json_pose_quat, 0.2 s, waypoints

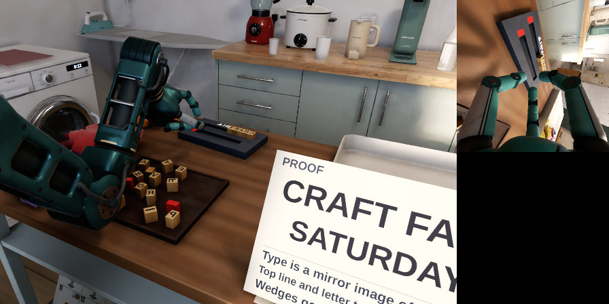R 632 55 91, 77 -24 -59, 27 -72 64, 26, tips 0 -22 153, 18 11 153, -18 11 153. Base. Camera 1 -355 406, 79 39 -47, 45 -89 2
{"arm": {"position": [0.632, 0.055, 0.091], "rotation": [0.257, 0.850, 0.269, 0.373], "gripper": 0.026, "thumb": [0.000, -0.022, 0.153], "index": [0.018, 0.011, 0.153], "middle": [-0.018, 0.011, 0.153]}, "base": [0.000, 0.000, 0.000]}

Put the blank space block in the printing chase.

{"arm": {"position": [0.594, 0.061, 0.088], "rotation": [0.165, 0.922, 0.081, 0.340], "gripper": 0.027, "index": [0.019, 0.010, 0.153], "middle": [-0.019, 0.011, 0.153]}}
